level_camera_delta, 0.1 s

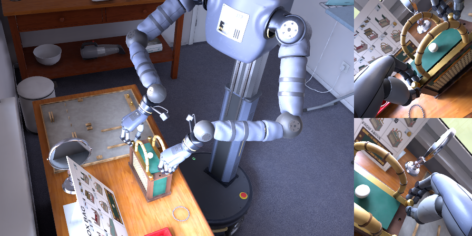R -79 1054 1025, 1 100 0, -86 0 -50, 10, tips 14 34 124, 24 59 125, 6 59 125, -10 40 60, -21 40 54. L 69 1055 892, 1 100 -1, 97 -1 26, 10, tips 16 -34 124, 23 -60 125, 6 -59 125, -10 -40 61, -21 -39 55. Base. Camera 1202, 6 67 74, 100 -9 0

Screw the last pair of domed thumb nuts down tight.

R499500499500553501490t503511497i499494498m500496499r500501498l500500498 L499499500501546501490t499490497i499506498m500506498r500500498l500500498 B500500500
